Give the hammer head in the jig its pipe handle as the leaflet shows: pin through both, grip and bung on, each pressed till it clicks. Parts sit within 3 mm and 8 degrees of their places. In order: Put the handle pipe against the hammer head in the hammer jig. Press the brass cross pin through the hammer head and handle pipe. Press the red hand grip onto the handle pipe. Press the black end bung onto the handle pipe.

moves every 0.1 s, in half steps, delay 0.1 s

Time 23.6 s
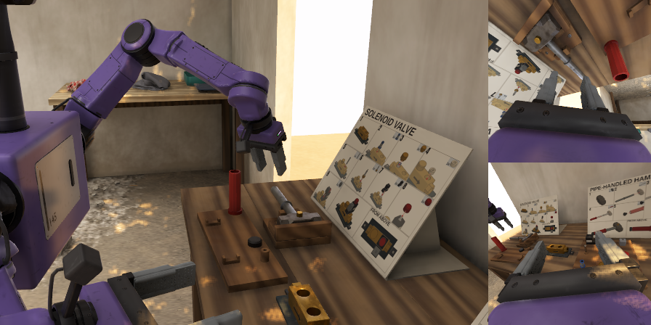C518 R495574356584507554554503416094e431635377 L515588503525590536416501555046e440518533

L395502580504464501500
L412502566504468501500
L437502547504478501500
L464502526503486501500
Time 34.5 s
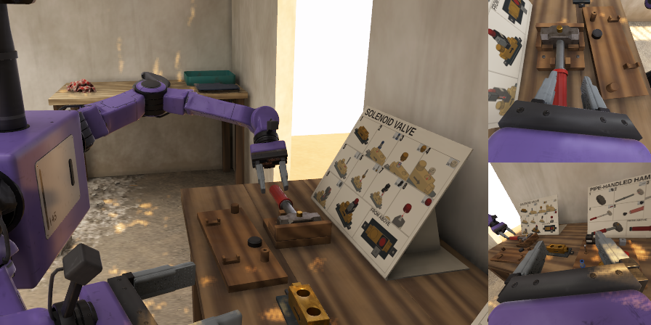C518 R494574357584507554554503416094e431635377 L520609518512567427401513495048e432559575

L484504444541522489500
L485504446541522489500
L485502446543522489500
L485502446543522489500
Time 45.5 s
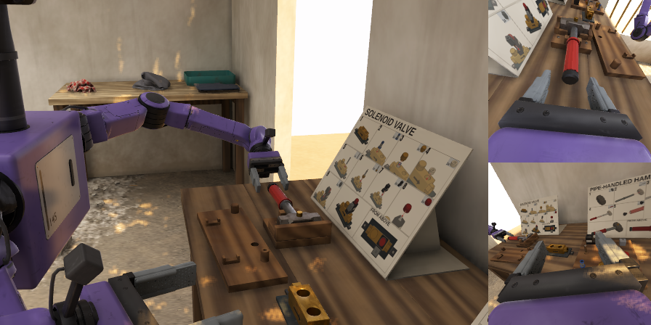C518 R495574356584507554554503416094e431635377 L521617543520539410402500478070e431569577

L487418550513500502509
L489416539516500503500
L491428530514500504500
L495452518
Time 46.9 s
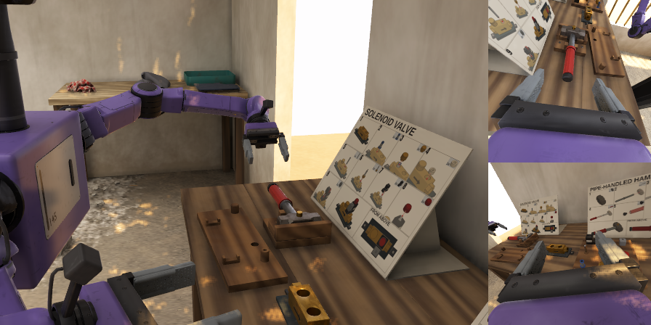C518 R494574357584507554554503416094e431635377 L518600554519548414402500478094e428562579

done
